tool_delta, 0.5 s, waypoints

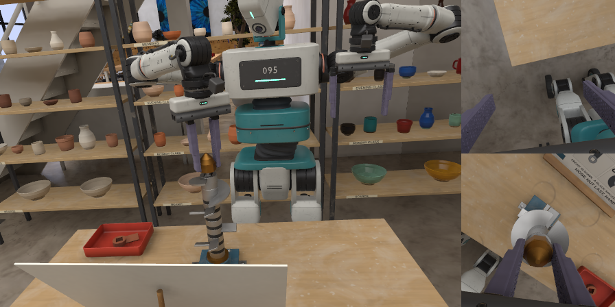R -80 280 686, 0 100 0, -91 0 -41, 39. L 348 229 865, 0 100 0, -99 0 14, 128. Base. Camera 587, -3 35 94, 100 8 0

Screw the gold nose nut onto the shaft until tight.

R499500504500500513491 L500500500 B500500500
